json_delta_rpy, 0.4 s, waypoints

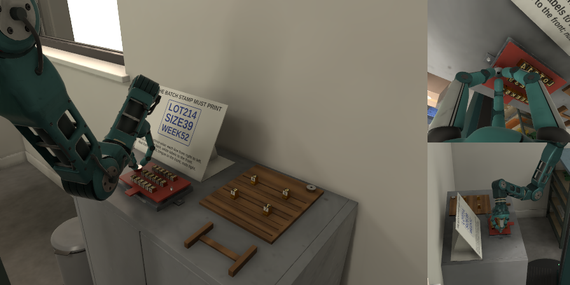R 349 305 960, 1 0 -100, 30 -95 1, 15, tips 0 -16 153, 14 8 153, -14 8 153. Base. Camera 89 -520 1426, 49 76 -43, 84 -54 0

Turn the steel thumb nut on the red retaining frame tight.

{"arm": {"position": {"x": 1.1, "y": 0.7, "z": -9.1}, "rotation": {"roll": 0.2, "pitch": 0.2, "yaw": 17.2}, "grip": 0.09, "thumb": {"thumb_x": 0.0, "thumb_y": 0.6, "thumb_z": -0.3}, "index": {"index_x": -0.5, "index_y": -0.4, "index_z": -0.3}, "middle": {"middle_x": -0.3, "middle_y": 0.4, "middle_z": 0.1}}, "base": {"forward": -0.3, "left": 0.0, "turn_left": 0.0}}
